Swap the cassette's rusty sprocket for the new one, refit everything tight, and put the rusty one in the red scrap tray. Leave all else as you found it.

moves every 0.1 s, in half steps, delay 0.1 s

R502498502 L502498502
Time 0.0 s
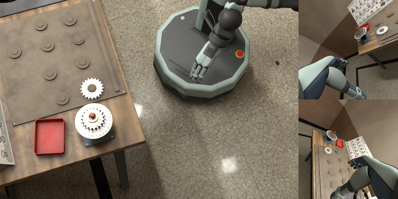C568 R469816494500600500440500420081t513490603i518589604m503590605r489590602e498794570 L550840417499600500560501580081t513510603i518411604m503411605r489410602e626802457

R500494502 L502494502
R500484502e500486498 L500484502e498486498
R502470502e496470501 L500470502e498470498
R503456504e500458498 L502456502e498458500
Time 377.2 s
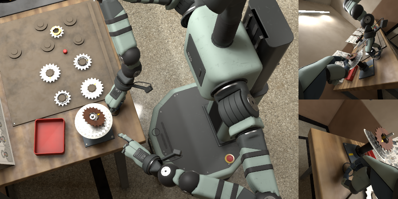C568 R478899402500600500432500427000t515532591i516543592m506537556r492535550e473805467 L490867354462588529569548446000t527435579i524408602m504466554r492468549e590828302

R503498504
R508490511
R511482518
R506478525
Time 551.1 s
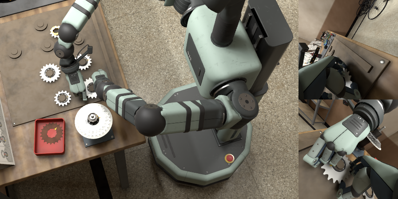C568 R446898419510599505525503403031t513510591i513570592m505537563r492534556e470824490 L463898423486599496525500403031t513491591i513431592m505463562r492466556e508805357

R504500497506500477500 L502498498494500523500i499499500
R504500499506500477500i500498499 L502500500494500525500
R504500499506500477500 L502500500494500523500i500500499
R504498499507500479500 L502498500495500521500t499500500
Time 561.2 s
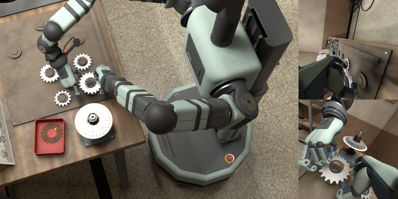C568 R446883419542590507513502401031t513510591i513569591m505537563r492534556e470820482 L463883420457590495512500401031t513490591i513430592m505463562r492466556e516793354

R509470491500512498500 L499468484500510502500
R509466491500514500500 L499462482502514500500
R509462491500514500500 L499458480502516500500
R510460488498516500500i501497500 L498458478502516502500
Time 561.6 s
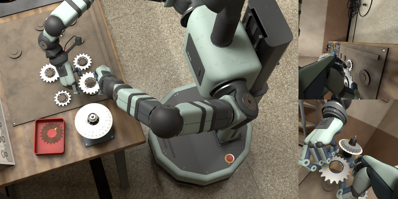C568 R447876417543590503503502400031t513510591i513569591m505537563r492534556e470818486 L463876417457590499502500400031t513491591i513431592m505463562r492466556e520789350

R510460486498516500500 L498458478502516502500
R508462489500514500500t501499500 L499460480502514502500i500502499e514496475
R509468491500512500500t501499500 L499466482500512500500e511498480
R509476492498510500500 L500474486500510500500e508498489
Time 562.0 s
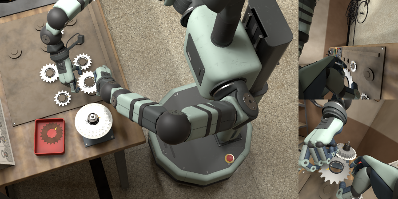C568 R447869415543590497491501400030t513509591i513568591m505537563r492534556e471816490 L464868413457590504491501400031t513491591i513431591m505463562r492466556e524787345

R507482495498506498500 L498478490500508502500
R508486497500504498500 L497484492
R508490497500502500500i500499501 L497490494502502500500t497499500
L497494496
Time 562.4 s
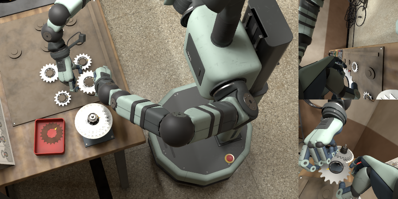C568 R447866414543590495487501401031t513509591i513568591m505537563r492534556e472816492 L464865411458590507487501401031t513491591i513431591m505463562r492466556e525786344

Ri500499500 L498496498
Rt500500499 Li499502500
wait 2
R508498499502498502500i501499500 L498496500500500500500
R508498499503498506500 L498496498499500496500
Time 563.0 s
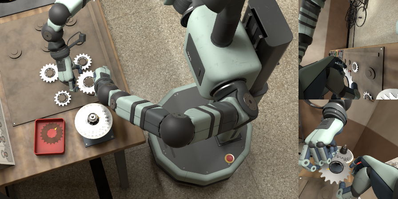C568 R447866414543590495487501401030t513510591i513569591m505537563r492534556e472816492 L464865411458590507487501401031t513491591i513431591m505463562r492466556e525786344

R508500499503498506500 L500496498499500494500t497498499
R506500499503498506500 L498498500499500494500
R506498499503498506500t500499500 L498498500499500494500
R506498499503498506500 L500498500499500496500
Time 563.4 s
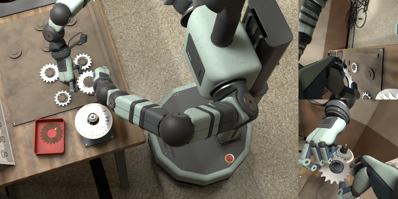C568 R447866414539592497488502401031t513510591i513569591m505537563r492534556e472814492 L464865411462592506487501401030t513490591i513431591m505463562r492466556e524786345

R506500499503498504500
Lt497500499i499503500
Ri500499500 Lt498500500
hold
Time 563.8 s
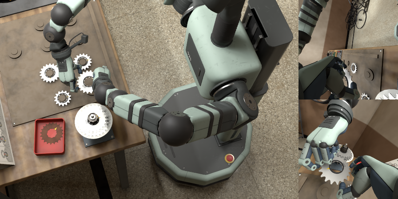C568 R447866414537593499488503401031t512509591i513569591m505537563r492534556e472814491 L464865411463593506487501401030t512490591i513431591m505463562r492466556e524786345

Lt498500500
Rt501501500 L498496500502500500500
Lt499500500
L500496498502502500500
L500496498504502499500i499501500
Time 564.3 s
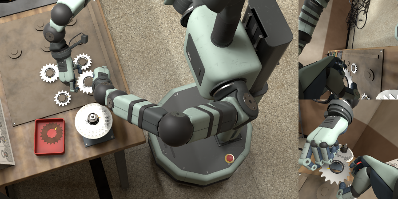C568 R447866414537593499488503401031t512509591i513569591m505537563r492534556e472814491 L464865411464593507487502401030t512490591i513432591m505463562r492466556e524787345

hold
L500498500502500502500
hold
hold
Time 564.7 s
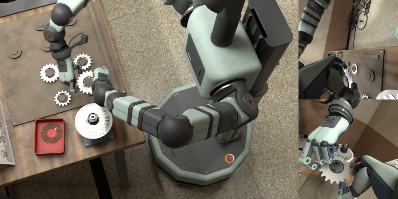C568 R447866414537593499488503401031t513510591i513569591m505537563r492534556e472814491 L464865411464593509486504401031t513490591i513431592m505463562r492466556e524788344

R508496497500500500500 L500496498500502500500
R507496495500502500500 L499494494500504500500
R507494491500504500500 L500492488500506500500
R508494489500508500500 L501492484500506502500
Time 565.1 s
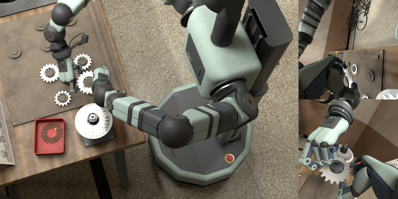C568 R447865413537593498487504401031t513510591i513569591m505537563r492534556e472814491 L464864410465593509484504401031t513491591i513431592m505463562r492466556e525787343

R511492482498512502500t501500499e498512500 L502490477500510500500i499501500
R511488478498514502500 L501486471500514500500
R510486476498516502500 L500484465498516500500i499500500
R512486474498516502500 L502484463498516500500
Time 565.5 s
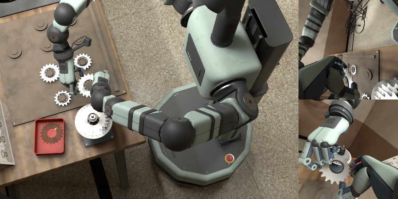C568 R448863409536593494477503403031t513510591i513569591m505537563r492534556e472815493 L464863405466593512475503403031t513491591i513431592m505463562r492466556e526787341

R512486474498516500500 L502484465500516500500
R512486476498516500500 L501486469500516500500
R511490480500512502500t501499499 L500490476498512500500
R510492484500508502500 L501490482498510500500i500501499
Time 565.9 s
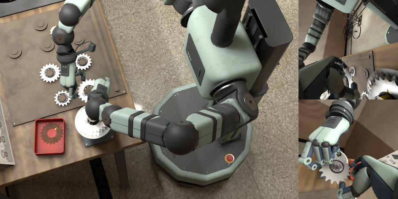C568 R449861405534593489466502406030t513510591i513570591m505537563r492534556e472815493 L465860399468593515465503406031t513491591i513431592m505463562r492466556e528787339

R508494489498506500500i501498499 L502492488
R507496491498504500500 L501494494500504500500
Rt501499500 L500496498
hold
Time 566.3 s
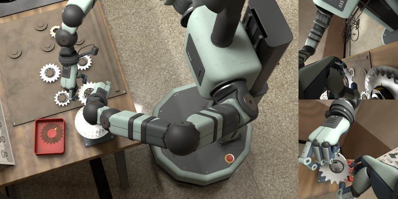C568 R450860402533594487461501408031t513510591i513569591m505537563r492534556e472815492 L465859395469594516460502408031t513491591i513431591m505463562r492466556e528787339

hold
R507498495500502500500 L502498498
R509498491500504500500 L501498492500504502500
R510500484500506500500t500500499i500498500 L501498482500508502500
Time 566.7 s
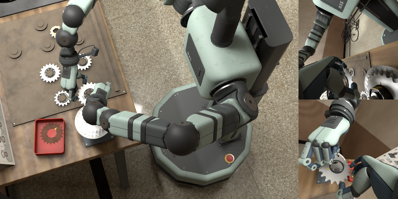C568 R450860402533593487460501408031t513509591i513569591m505537563r492534556e472815492 L465859395469594516460502408031t513491591i513431591m505463562r492466556e528787339

R510500476500508500500 L502498473500510500500
R513502468500514500500i500498501 L502500463498514500500
R516502461500518500500 L503500455498516502500i499502500
R515500457500518502500 L504500453500518502500
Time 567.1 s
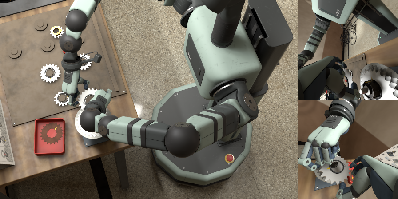C568 R451860395532593484450502413031t512509591i513569592m505537563r492534556e471815488 L466859387470594518450501413031t513491591i513431591m505463562r492466556e529788337

R516500459498516502500i501498500e495504468 L504498453500518502500
R514500463498514500500e495506470 L503500459498516502500
R514500471500512500500e496506474 L501500469498512500500
R509498482500508500500e497502482 L501498482498508500500
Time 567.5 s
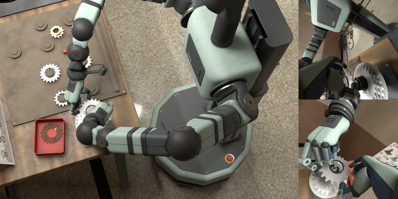C568 R453860388529594480441501419031t512509591i513569592m505537563r492534556e471815484 L466860378471594521442500419031t513491591i513431591m505463562r492466556e529789336

R508500489500504500500t502500500 L501500492498506500500
R507504493498502500500 L500502498
R508510497i501498499 L500508502
R506516499 L500516502500500502500i499501501
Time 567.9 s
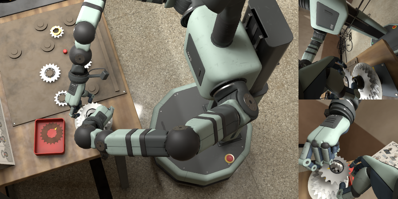C568 R453862386528594479439501421031t512509591i513569592m505537563r492534556e470816482 L466861376472594521439500421031t513491591i513431591m505463562r492466556e528789336

R506520499 L501522504
R506518497498500502500 L501518504498500502500
R506512497 L501510504
R506506499 L501504504
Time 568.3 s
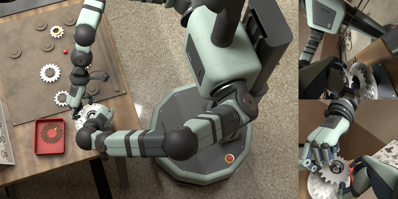C568 R453865386527594478438500421031t512509591i513569591m505537563r492534556e470818483 L466865376472594520439499421031t513491591i513431592m505463562r492466556e527790336

Li500501499
Lt498499499
hold
Ri500499500
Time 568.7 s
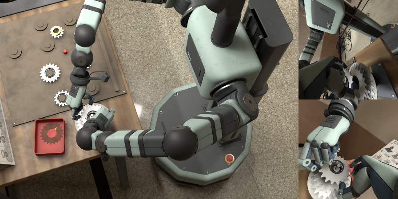C568 R453866386527594478438500421031t512509591i513569591m505537563r492534556e470818483 L466865376471594520439499421031t513490591i513431591m505463562r492466556e527790337

hold
R504502499 L499500504t498499500
R504504499500500500500 L496504503
R502506498500502500500t502501499 L496506503500502500500i499502500
R502506498 L496506503
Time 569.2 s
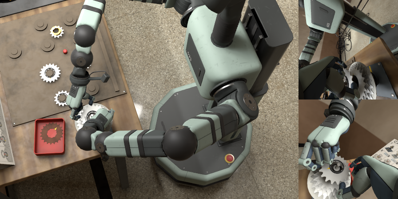C568 R453867386527594478438500422031t513509591i513569591m505537563r492534556e470819483 L466866376472594520439499421031t513490591i513430591m505463562r492466556e527790337

R504504497
Ri500498501 L501500504
Lt498499499
hold
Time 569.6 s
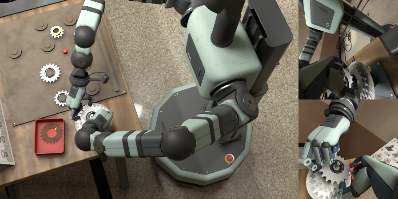C568 R453868386527594478438500422030t513510591i513570592m505537563r492534556e470819483 L466867376472594521438499421031t513490591i513431591m505463562r492466556e526791337

Rt503499500
Lt497499499
R504498497500500502500i501497499 L501500504500502500500
R506500497 L501500504498502498500
